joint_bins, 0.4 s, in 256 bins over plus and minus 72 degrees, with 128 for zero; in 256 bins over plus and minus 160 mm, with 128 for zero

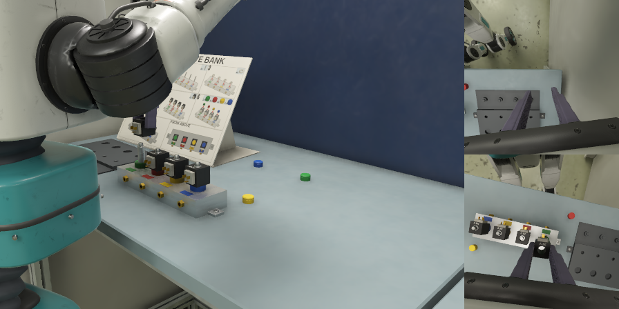R joints 117 8 -107 84 -54 82 84, 418 16 131, -12 3 -99, 27 96 -1, 33. L joints 109 74 -94 100 98 -104 -164, 420 421 136, 0 0 -100, 19 98 0, 46. Torso joints 356. Base. Camera -366 -581 339, 86 42 -28, 44 -90 1

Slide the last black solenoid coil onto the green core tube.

128 125 128 127 128 126 134 0 128 128 128 128 128 128 128 92 128 128 128 128
